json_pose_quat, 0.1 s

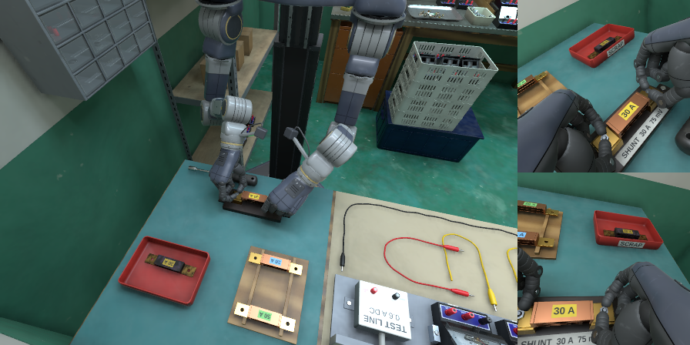R 461 -61 35, 15 34 -93, 90 -43 -1, 0, tips 18 35 106, 19 57 108, 7 44 64, -10 41 57, -22 41 52. L 462 37 36, -16 -33 -93, -90 44 0, 0, tips 17 -35 106, 18 -57 109, 7 -44 64, -10 -41 57, -22 -41 52. Base. Camera 847 106 633, -62 -17 -77, -25 97 0
{"right": {"position": [0.461, -0.061, 0.035], "rotation": [0.106, -0.832, -0.522, -0.156], "gripper": 0.000, "thumb": [0.018, 0.035, 0.106], "index": [0.019, 0.057, 0.108], "middle": [0.007, 0.044, 0.064], "ring": [-0.010, 0.041, 0.057], "little": [-0.022, 0.041, 0.052]}, "left": {"position": [0.462, 0.037, 0.036], "rotation": [0.161, 0.520, -0.833, 0.100], "gripper": 0.000, "thumb": [0.017, -0.035, 0.106], "index": [0.018, -0.057, 0.109], "middle": [0.007, -0.044, 0.064], "ring": [-0.010, -0.041, 0.057], "little": [-0.022, -0.041, 0.052]}, "base": [0.000, 0.000, 0.000]}

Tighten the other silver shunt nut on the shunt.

{"right": {"position": [0.460, -0.060, 0.035], "rotation": [0.134, -0.711, -0.677, -0.135], "gripper": 0.004, "thumb": [0.018, 0.032, 0.107], "index": [0.019, 0.059, 0.108], "middle": [0.007, 0.043, 0.064], "little": [-0.021, 0.041, 0.052]}, "left": {"position": [0.461, 0.037, 0.035], "rotation": [0.138, 0.675, -0.713, 0.129], "gripper": 0.006, "thumb": [0.018, -0.032, 0.107], "index": [0.018, -0.060, 0.109], "little": [-0.021, -0.041, 0.051]}}
